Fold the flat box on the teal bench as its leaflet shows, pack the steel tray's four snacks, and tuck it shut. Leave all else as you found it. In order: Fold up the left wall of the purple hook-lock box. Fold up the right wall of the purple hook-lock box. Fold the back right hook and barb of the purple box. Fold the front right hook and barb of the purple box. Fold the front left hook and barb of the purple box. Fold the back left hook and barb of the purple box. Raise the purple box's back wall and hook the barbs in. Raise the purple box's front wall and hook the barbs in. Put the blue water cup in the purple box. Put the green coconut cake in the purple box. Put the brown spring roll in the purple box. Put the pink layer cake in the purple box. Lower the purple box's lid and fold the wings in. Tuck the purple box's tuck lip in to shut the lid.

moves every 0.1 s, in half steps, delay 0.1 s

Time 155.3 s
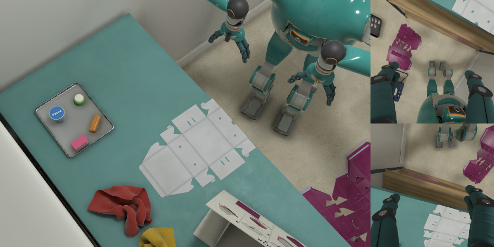C565 R556865497499600500586501449126t500425646i512574647m488574647e512820555 L623850445500600500414500550126t500575645i512426647m488426647e695803431

hold
R500494500 L500494500e497508494
R500480500e497504494 L502480501e492512489
R500464500499500502500e496504486 L502462501497500501500e489506487
R500450500e498492487 L499450502e485496490
R502446501497500501500e502478492 L499446502e487486495
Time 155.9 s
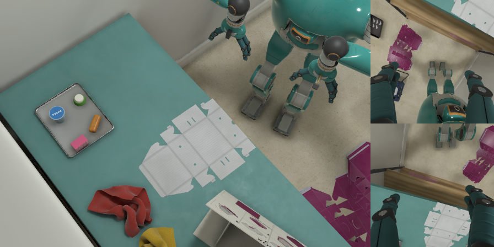C565 R556859497499600500586501449126t500425646i512574647m488574647e511820553 L623843446500600499414500551126t500575645i512426647m488426647e694805429

R502456501e502478496 L500458500500500500500e492482498
R500458500e504472497 L502458501e495476502
R498456499e504468500 L500456500e495470504
R500458500e507470499 L499456502e494470506
R500462500e508470502 L500460500e496472507
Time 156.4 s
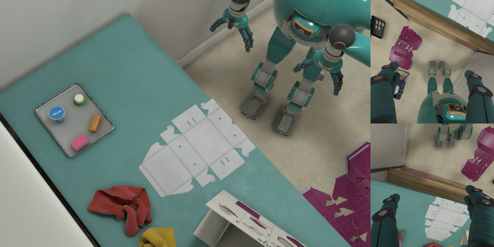C565 R556846497499600499586501449126t500425646i512574647m488574647e512813552 L623831446500600499414500550126t500575645i512426647m488426647e692799429

R500474500503500499500e508478502 L499476497e498482508
R498494499e505498498 L497496496503500499500e496500503
R499504497e502508496 L497506496e494510499
R500506500501500498500
R500496500
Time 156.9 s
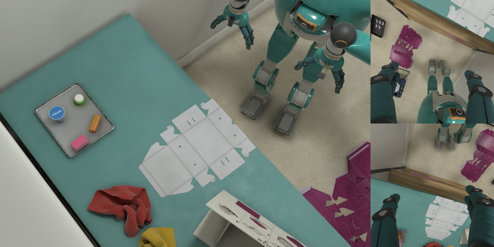C565 R556843496499600500586501449126t500425646i512574647m488574647e514810552 L623828445500600501414500550126t500575645i512426647m488426647e691796430

hold
R500498500
B504502494
B513507481
B525512465
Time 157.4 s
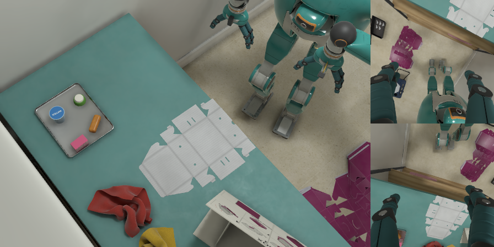C565 R555843497500600500585500448126t500425646i512574647m488574647e514810552 L622827445500600500414500552126t500575645i512426647m488426647e690796429

B535517450
B543520439
B548522433
B549522431
B546520435
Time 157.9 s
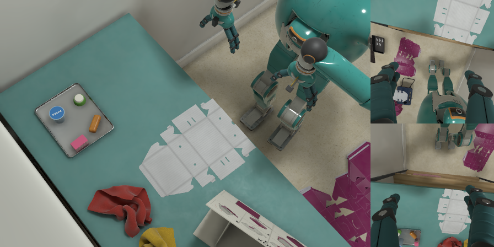C565 R542843495500600500573500431126t500425646i512574647m488574647e513810557 L597827430500600500427500568126t500575645i512426647m488426647e663796403

B540518443
B531515455
B520510470
B509504487
hold
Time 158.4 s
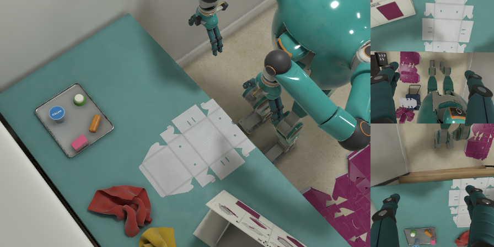C565 R531843495500600500560500420126t500425646i512574647m488574647e514810563 L574827421500600501440500580126t500575645i512426647m488426647e631796382

hold
hold
hold
hold
hold
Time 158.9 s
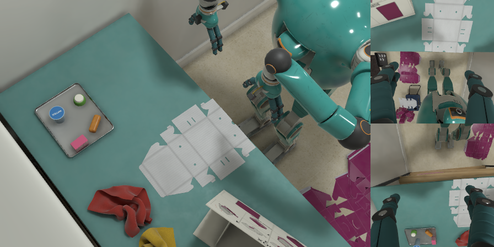C565 R531843495500600500560500420126t500425646i512574647m488574647e514810563 L574827422500600500439500580126t500575645i512426647m488426647e631796382

hold
hold
Le511480501
Le521462503
Le523450508
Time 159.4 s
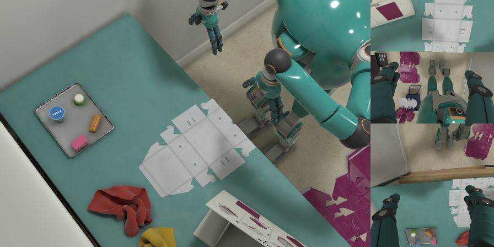C565 R531843495500600500560500420126t500425646i512574647m488574647e514810563 L574827422500600500439500580126t500575645i512426647m488426647e632795382

Le526452507
L500500500e522454510
Re500498500 Le520456513
Le521452516
Le518458517
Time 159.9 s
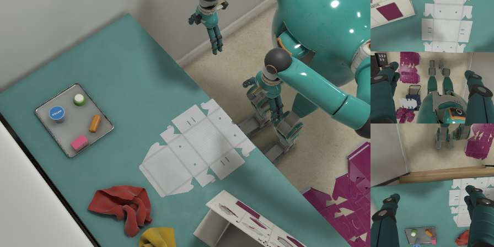C565 R531843495500600500560500420126t500425646i512574647m488574647e514809563 L574827422500600500439500580126t500575645i512426647m488426647e638782385

Le518452521
R501504498t500506500i500494500m500494500 L504504509506502501500t500493500i500507500m500507500
R500506491t500512500i500488500m500488500 L510508528518506501500t500488500i500512500m500512500
R501514485501498498500t500511500i500489500m500489500e499498490 L519518549531510501500t500489500i500511500m500511500
R503518481500496496500t500509499i500490499m500490499e500490491 L529518571545512502500t500491500i500511500m500511500
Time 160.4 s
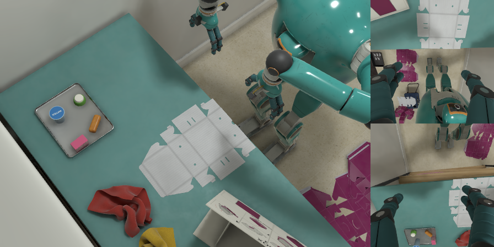C565 R532844494500600500560500420113t500434646i512564647m488564647e514810562 L576829427500600509442493581113t500566646i512436647m488436647e641775387

R504520480t500507500i500489500m500489500e500486491 L534512583554510502500t500493500i500511500m500511500
R504520477499498497500t500506500i500489500m500489500e498492487 L534502587558506502500t500494500i500511500m500511500e529536472
R502520476499498497500t500506500i500495500m500495500e498502483 L531488585559502501500t500494500i500511500m500511500e529534480
R501520478499498497500t500507500i500496500m500496500 L524476581559498501500t500494500i500511500m500511500e528534479
R503522479499498497500i500500499m500500499 L518468576560494499500t500493500i500511500m500511500e522538480
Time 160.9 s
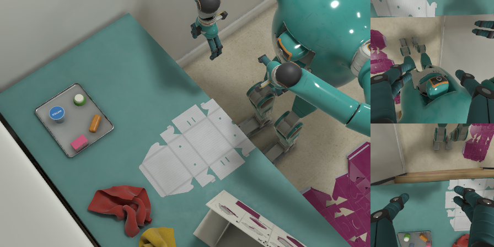C565 R532849488503600500562498422089t500445646i512551647m488551647e513808559 L584828450500583555447453571086t500555646i512452647m488452647e648784381

R504522477501498498500t500499500i500496500m500496500 L512458566558490498500t500492500i500511500m500511500
R502522476501498498500t500498500i500498500m500498500 L503452557557486497500t500491500i500512500m500512500
R502520476499498497500t500501500 L493444546556480494500t500491500i500512500m500512500
R503520479499498497500t500509500i500493500m500493500 L483442534554476493500t500491500i500512500m500512500
R501520478t500502500i500499500m500499500 L472442521552474492500t500490500i500513500m500513500
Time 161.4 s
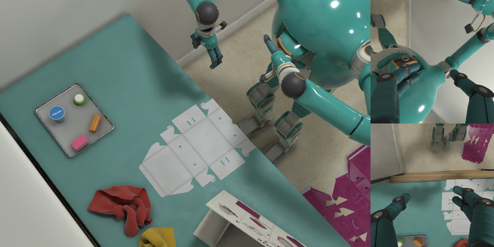C565 R533855482505600501564497423084t500448646i512548647m488548647e512812553 L585815466491545589438428531056t500543646i512469647m488469647e653793377

R502520476499498497500t500502500i500501500m500501500 L465444510550472491500t500489500i500511500m500511500
R502522476 L456446496550468489500t500488499i500506499m500506499
R501522478 L447450484546466487500t500487499i500504499m500504499e514526492
R501520478 L442458473543464485500t500493500
R499520477501500498500 L436466463539462483500t500496499i500505499m500505499
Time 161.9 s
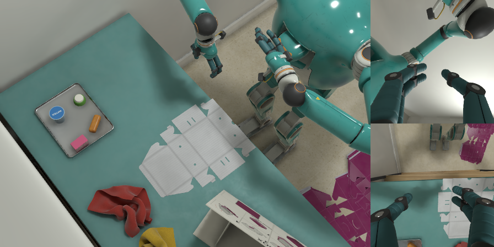C565 R533861476507600501564496424080t500451646i512548647m488548647e512816547 L573800466467506594429433479027t500525645i512481646m488481646e656801374

R500522475 L433476452537460482500t500496500i500500501m500500501
R500520475 L431486444536458481500t500495499i500502500m500502500
R499520477 L428498435533458477500t500499500i500498500m500498500
R499520477 L429508429532458474500t500498500i500499500m500499500
R498520478 L432520424529458472500
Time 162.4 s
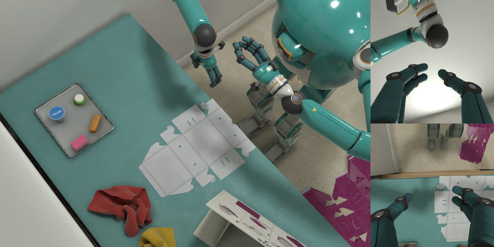C565 R533866470508600501565496424080t500451646i512548647m488548647e512819541 L553795451433488574435460435020t500521645i512483646m488483646e657809373

R498522478 L435532419527458472500
R499522477 L441544417525458471500
R497520476 L446554416523460467500
R497520476500502500500 L451566414523460462500e498500499
R496520477 L461574417521462461500
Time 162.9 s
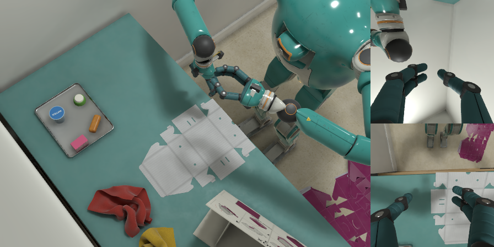C565 R532872463507600501564496424080t500451646i512548647m488548647e513822535 L536807428409498541459495409020t500519645i512482646m488482646e657813372

R496522477 L468588421520464459500
R496520477499502502500 L477588426519466458500
R495522479 L486596431518468455500
R494520478501502503500 L496600436518470455500
R494522478 L506606444517472452500
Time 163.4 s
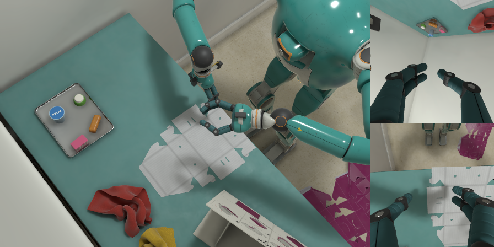C565 R531878458507600502563497423080t500451646i512548647m488548647e514826530 L529832407406530513493522403020t500519645i512482646m488482646e655810373

R495520477500500504500 L513608452518474451500
R492520477500502504500 L521606461519476449500
R492520477 L530604471517478448500
R491522479500502504500 L537600482517482448500
R491522479500502504500 L542596489520486447500
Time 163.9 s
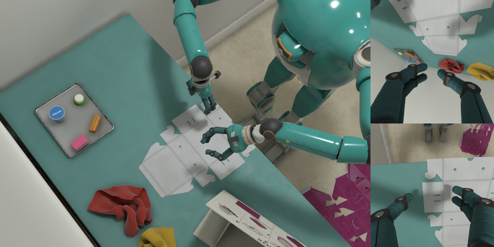C565 R529884452504600502562499422080t500451646i512548647m488548647e516828524 L535862396427568502528533410020t500519645i512482646m488482646e649807374

R489520478500502504500 L548590499522488448500
R489520478500502504500 L552582508522490448500
R488520480500504504500 L558574516523492446500
R489516483500504504500 L553562520523496451500e466512508
R493510487 L542544519518498462500
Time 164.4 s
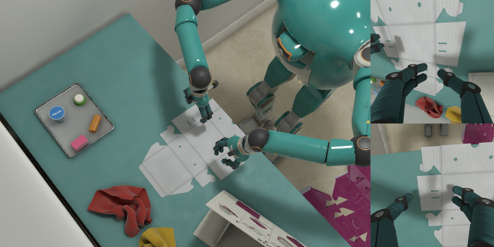C565 R526889446500600503560502420080t500451646i512548647m488548647e518830519 L550885398467593514552530420020t500519645i512482646m488482646e642811375

R496506491 L529526514513498473500
R497506494499500502500 L518514510508500486500
R497504496 L507506504504500493500
R499504497 L502502501
L500500500
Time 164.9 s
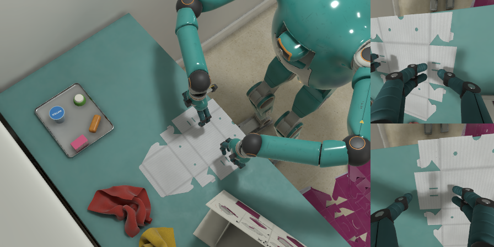C565 R525891444498600502560503420080t500451646i512548647m488548647e519831517 L557890401483596522557528423020t500519645i512482646m488482646e638813377

hold
L500500500
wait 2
R491514500504500502500 L491526495
R483530498504500505500 L484550491500498500500
R479538497506498506500 L488546493
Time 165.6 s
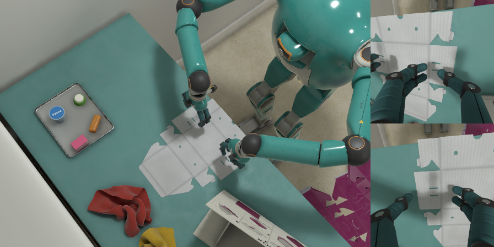C565 R524892444498600503560504420080t500451646i512548647m488548647e519831516 L556892400483596522557528423020t500519645i512482646m488482646e637814377

R481534497504498505500 L495524497
R489528499504500502500 L498514499
R496520500 L500514500
R500512500e501498498 L500510500
R500508500
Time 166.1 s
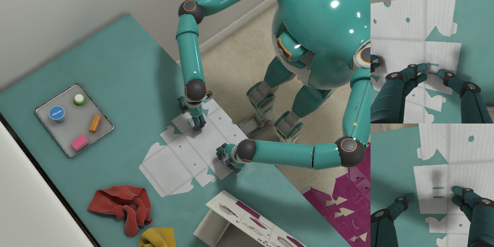C565 R520900444495600507560509421080t500451646i512548647m488548647e521835514 L554900400483596522558528423019t500518645i512482646m488482646e634819378

R500510500 Lt500501501
R500512500
R500514500 Lt500502501
Rm500502500
Ri500503501m500503501
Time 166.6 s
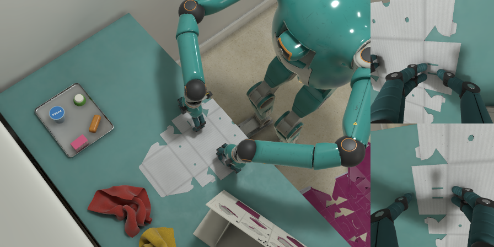C565 R520901443496600506560507421078t500451646i512546646m488546646e521834514 L554900399483596522558527423018t500518645i512482646m488482646e634819378

Lt500503502
Rm500504501
hold
R499512502i500504501 Lt500503501
R497510505m500504501 L498506504
R495506509i500504500 L496504507t500504501
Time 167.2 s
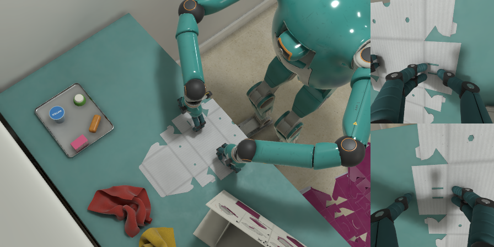C565 R520901444496600505560507421079t500451646i512547647m488547647e520834514 L554899399483596522558527423019t500518645i512482646m488482646e634819378

R491504513i500503500m500504500 L489504512
R484504516m500502500 L483504518
R478504520m500499500 L478504520
R474502522i500499500m500497500 L476502523t500501501
R471500523i500498500m500496500 L473502524t500500501e473498512
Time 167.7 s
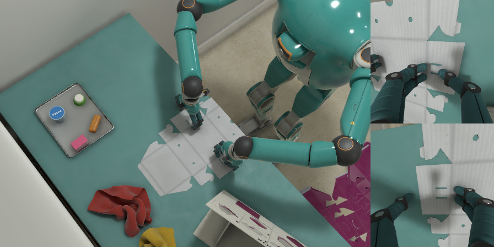C565 R517900447496600506560507420084t500451646i512551647m488553647e519834517 L551899402483596521558527423022t500521646i512482646m488482646e631819379

R474500522i500497500m500496500 L474500522
R479498518i500497500m500497500 L478500520
R480498516m500497500 L481500517
R487498511m500499500 L487500511t500499499
R492500507 L493498505
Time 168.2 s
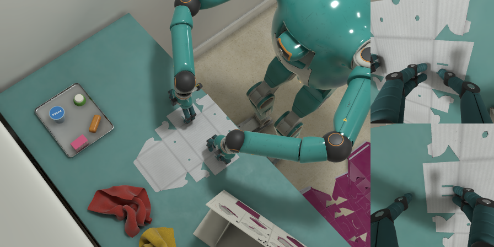C565 R511900452495600507560508421080t500451646i512549647m488548646e517833522 L545899408483596522558527423021t500521647i512482646m488482646e625819382

R499502502495500497500 L502488496
R504506497491500495500 L512480486
R505504496493500496500 L529486468
L538500452
L528510465
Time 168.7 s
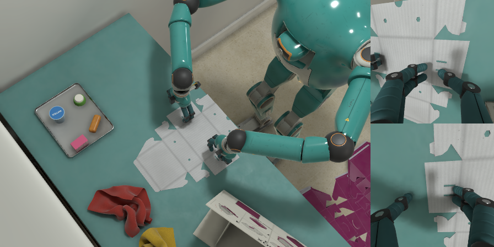C565 R511900453497600503560504420080t500451646i512548647m488548646e516834525 L547896405483596522558528423020t500520646i512482646m488482646e628818380

L509512487
L500510500
L499510502
L500508500
hold
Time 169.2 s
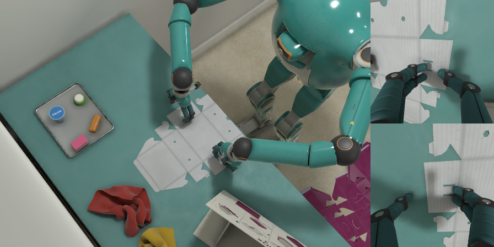C565 R511900452498600502560503420080t500451646i512548647m488548646e516834525 L551898401483596522558528423020t500520646i512482646m488482646e632819379

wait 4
R502502501
hold
hold
R500502500
hold
L500502500
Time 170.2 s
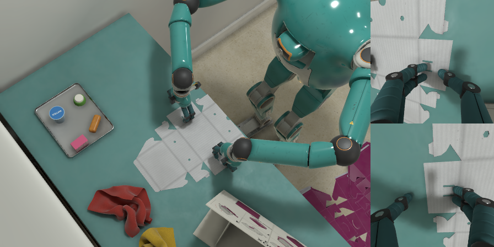C565 R511901452498600502560503420080t500451646i512548647m488548646e516834525 L551899400483596522558528423020t500520646i512482646m488482646e631820379

R503502499505500503500 L500506500
R503504499509500505500 L500510500
R502506501507500504500 L499508502
R501508507 L499506506
R497508521 L496506520e491496504
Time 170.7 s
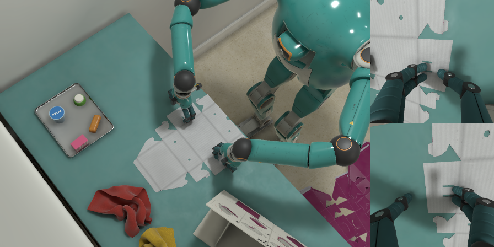C565 R511900452495600506560507420079t500451646i512547646m488548646e517834523 L551900400483596522558528423019t500519645i512482646m488482646e631820379

R493508533 L494506531e486494504
R494508528504500502500 L494506527
R496506516 L499504515
R498494504502500501500m500498501 L504494502
R502486496500500500500i500497501 L508484493t500502501
